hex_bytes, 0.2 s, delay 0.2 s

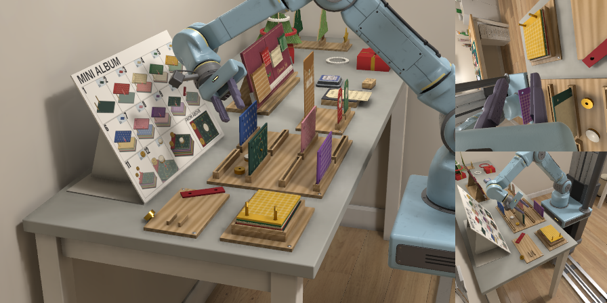R -14 516 1470, 34 57 -75, -69 69 22, 34. Camera 683, -1 38 93, 100 2 0

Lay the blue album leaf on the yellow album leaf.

6608906686AE7F4703871
